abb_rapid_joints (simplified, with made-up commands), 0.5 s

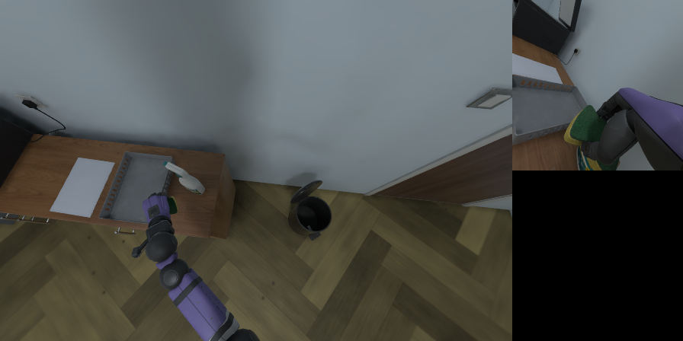R joints -53 -4 105 16 -45 -2, 346 381 982, 24 22 -95, 75 58 32, 38, tips 17 15 123, 20 69 124, 4 67 123, -13 64 120, -28 63 108. Torso joints 443. Base. Camera 255 6 1701, 36 4 -93, 12 -99 0
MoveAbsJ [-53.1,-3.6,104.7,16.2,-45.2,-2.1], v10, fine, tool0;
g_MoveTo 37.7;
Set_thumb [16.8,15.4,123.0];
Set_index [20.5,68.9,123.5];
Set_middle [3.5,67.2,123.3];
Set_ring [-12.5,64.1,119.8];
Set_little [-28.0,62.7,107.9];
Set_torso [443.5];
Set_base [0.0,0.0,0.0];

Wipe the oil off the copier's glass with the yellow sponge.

MoveAbsJ [-49.8,-5.8,120.6,3.5,-49.5,-1.4], v300, fine, tool0;
g_MoveTo 24.2;
Set_thumb [14.8,24.4,122.0];
Set_index [20.5,65.0,123.2];
Set_middle [3.7,64.5,122.5];
Set_ring [-12.1,60.8,119.0];
Set_little [-27.8,61.9,107.8];
